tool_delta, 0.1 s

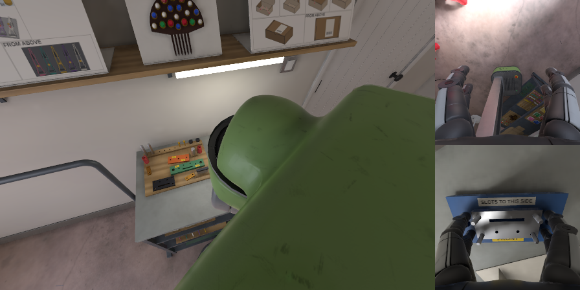R 194 797 670, 0 100 0, 100 0 -7, 126, tips 18 -72 147, 18 71 147, -18 72 147, -18 -71 147. L -299 600 -562, 0 100 0, -82 0 58, 126, tips 18 74 147, 18 -74 147, -18 -74 147, -18 74 147. Base. Head -60 52. Camera 1659, 0 78 62, 100 0 0

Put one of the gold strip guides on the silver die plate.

R500501495t500500499i500499500m500500500r500500500 L500500500 B500500500 E499500
